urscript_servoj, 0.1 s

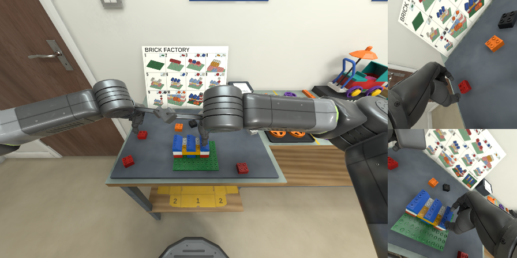R joints 106 26 -80 120 61 -99 89, 472 -34 99, 0 0 -100, 100 1 0, 17, tips 15 23 125, 16 67 126, 6 43 74, -10 40 66, -22 39 60. L joints 105 48 -86 114 56 -90 59, 548 217 75, 0 26 -97, -100 2 0, 24, tips 15 -20 124, 15 -74 125, 6 -44 74, -10 -40 66, -21 -39 59. Torso joints 157. Base. Head 0 34. Camera 184 1 435, 70 0 -72, 0 -100 0
servoj([1.8452, 0.4585, -1.4034, 2.0960, 1.0699, -1.7278, 1.5483]) # right
rq_move(210) # right
set_thumb([0.015, 0.023, 0.125]) # right
set_index([0.016, 0.067, 0.126]) # right
set_middle([0.006, 0.043, 0.074]) # right
set_ring([-0.010, 0.040, 0.066]) # right
set_little([-0.022, 0.039, 0.060]) # right
servoj([1.8372, 0.8306, -1.5043, 1.9886, 0.9693, -1.5757, 1.0278]) # left
rq_move(191) # left
set_thumb([0.015, -0.020, 0.124]) # left
set_index([0.015, -0.074, 0.125]) # left
set_middle([0.006, -0.044, 0.074]) # left
set_ring([-0.010, -0.040, 0.066]) # left
set_little([-0.021, -0.039, 0.059]) # left
set_torso([0.157])
set_base([0.000, 0.000, 0.0000])
set_head([-0.0023, 0.5950])

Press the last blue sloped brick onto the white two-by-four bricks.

rq_move(244) # right
set_thumb([0.015, 0.034, 0.125]) # right
set_index([0.016, 0.061, 0.126]) # right
set_middle([0.006, 0.044, 0.074]) # right
set_little([-0.021, 0.039, 0.060]) # right
set_ring([-0.010, -0.040, 0.067]) # left
set_base([0.000, 0.000, 0.0001])
